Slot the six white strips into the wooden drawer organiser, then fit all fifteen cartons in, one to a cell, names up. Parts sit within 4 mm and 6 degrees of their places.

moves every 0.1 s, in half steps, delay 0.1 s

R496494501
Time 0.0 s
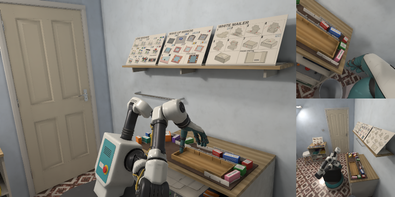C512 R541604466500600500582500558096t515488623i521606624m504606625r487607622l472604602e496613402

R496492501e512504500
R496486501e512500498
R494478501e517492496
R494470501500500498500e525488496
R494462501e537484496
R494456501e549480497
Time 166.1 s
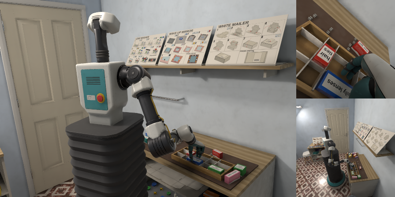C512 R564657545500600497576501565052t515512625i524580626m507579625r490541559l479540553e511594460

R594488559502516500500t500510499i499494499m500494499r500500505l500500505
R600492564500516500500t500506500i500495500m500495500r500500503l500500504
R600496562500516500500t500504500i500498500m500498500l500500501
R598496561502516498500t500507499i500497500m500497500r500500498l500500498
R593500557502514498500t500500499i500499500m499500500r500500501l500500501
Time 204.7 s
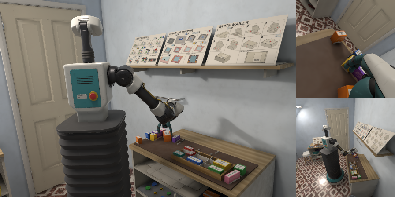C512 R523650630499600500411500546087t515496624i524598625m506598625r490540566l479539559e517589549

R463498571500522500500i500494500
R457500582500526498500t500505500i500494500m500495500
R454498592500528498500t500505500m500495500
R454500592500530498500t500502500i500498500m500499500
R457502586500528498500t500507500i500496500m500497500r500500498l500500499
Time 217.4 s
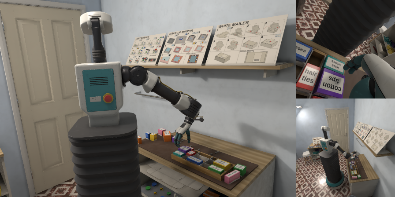C512 R550652582500600498408499461089t515495624i524599626m506598626r490540563l478540557e551574525

R495496534500546500500r500500502
R493496533502544500500r500500502l501500502
R495496532502544500500r500500502
R495498532502544500500r500500502
R495498532502544500500
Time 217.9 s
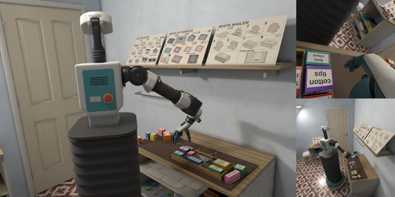C512 R549652589499600499400499492090t515494624i524600626m506599626r490540565l479539559e553572526

R493498533502544500500
R493496531500544500500
R495496532500544500500
R495496532500544500500
R495496534502544498500
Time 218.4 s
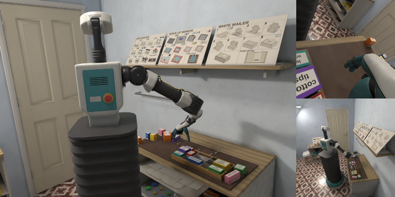C512 R548652597499600499404499528090t515494624i524600626m506599626r490540566l479540559e554570524

R493496533502544498500
R493496533502544500500
R493498531500544500500
R495498532500544500500
R495498534500544498500
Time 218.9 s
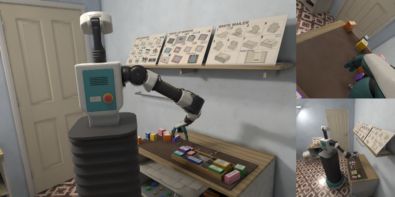C512 R548652606499600499422499563090t515494624i524600626m506599626r490540566l479540559e554570522

R493496533502544498500
R493496533502544498500
R493496531502544500500
R495498534500544500500
R493498533500544500500
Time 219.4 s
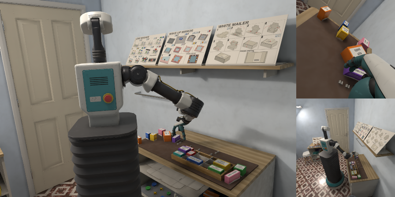C512 R547652612499600500447499585090t515494624i524600626m506599626r490540566l479540559e552574520

R493496533500544498500
R493496533500544498500
R495496532500546498500
R495498532500544500500
R495498534502544500500
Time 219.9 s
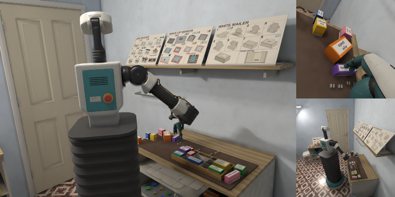C512 R546652620499600500480500598090t515494624i524600626m506599626r490540566l479540559e544584520

R495498534502544500500
R495496534500546498500
R495496534500546498500
R495498532500544498500
R495498532500544498500
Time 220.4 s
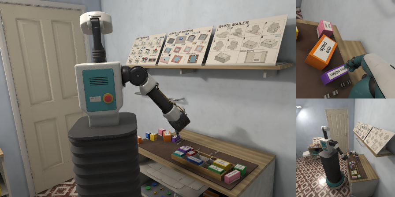C512 R546652628499600501516499599090t515494624i524600626m506599626r490540566l479540559e533594525

R495498532500544498500
R495496534500544500500
R495498534500544500500
R495504532500542500500
R495512530500540498500
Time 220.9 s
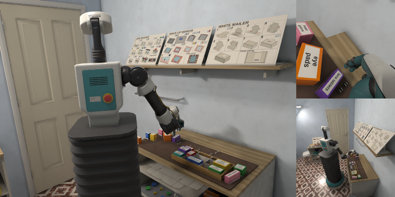C512 R545653637499600500553500585090t515494624i524600626m506599626r490540566l479540559e520600535

R497526522498532498500
R496534516500522498500
R497528508500512500500
hold
hold
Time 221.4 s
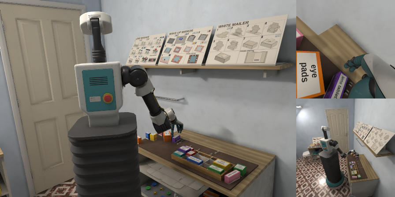C512 R545658640499600500564500577090t515494624i524600626m506599626r490540566l479540559e512601542

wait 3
R498496498
hold
hold
R498496498
hold
hold
R498508498
R498520498498500498500
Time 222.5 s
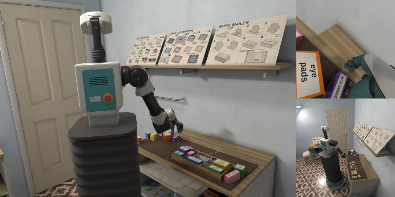C512 R545658639500600500564500577090t515494624i524600626m506599626r490540566l479540559e512601542

R498530498
R496526499t500505500i500496500m500496500
R498516500
R498506500t500505500i500496500m500496500
Rt500504500i500497500m500495500
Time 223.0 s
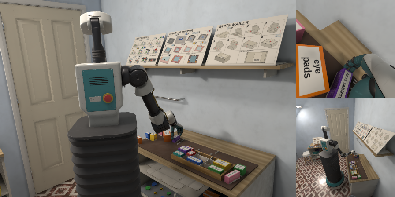C512 R545664639500600499564500577082t515498624i524596626m506596626r490540566l479540559e510602543

Rt500505500i500497500
Ri500497500m500495500
Rt500499500i500497500m501500500
Rt500502500i500501500
R498494500t500507501i500499500m500498500r500500499l500500499
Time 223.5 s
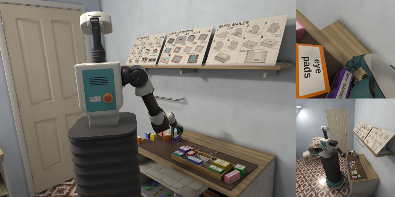C512 R545664639500600499564500577077t515501624i524593626m507593626r490540566l479540559e510602543

R498472498t500509501m500497500r500500497l500500497
R498446498i500497500
R498422498t500506500m500496499r500500497
R498414500m500496500r500500497l501501498
R498420500l501501498
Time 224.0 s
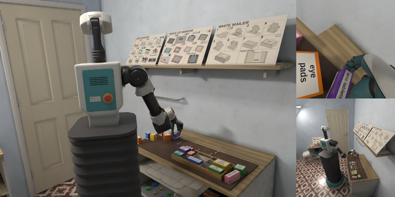C512 R545653639501600500564500577074t515503625i524593625m506592625r490540562l478540556e514601541

R498434500r500500497l501501498
R496460497r500501497l500500498
hold
hold
R498496500
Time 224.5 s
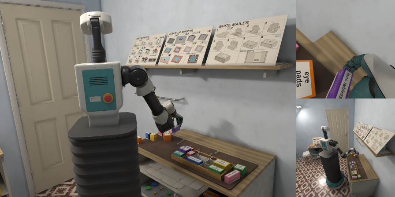C512 R544644639500600499564500577074t515503625i524593625m507592626r490541558l478540553e517600540

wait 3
B497498499
B493495498
R500496498 B487491496
B482488495
B477484494
